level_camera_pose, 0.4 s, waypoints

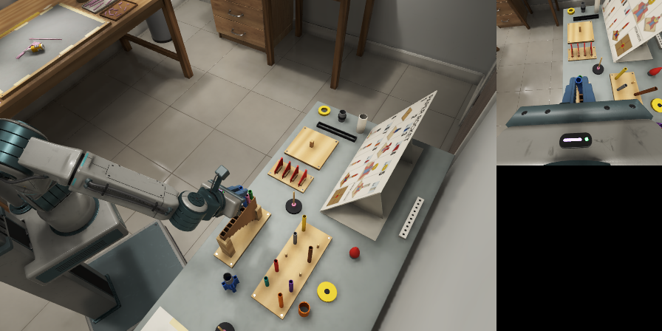R -107 793 474, 43 68 60, 81 0 -58, 11. Base. Camera 1785, -9 81 57, 99 11 0
R473698369543568560581500442011 B500500500

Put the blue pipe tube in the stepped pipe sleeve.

R473713369543568560581500442007
